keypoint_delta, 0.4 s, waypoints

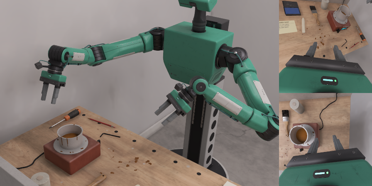R -391 742 1311, -22 90 -39, -86 1 51, 50. L 109 758 1203, -73 66 -19, -38 -16 91, 59. Camera 1854, 1 47 88, 100 -2 0

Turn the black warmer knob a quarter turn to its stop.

R499501500501500501501500501 L407529547540537447551520490
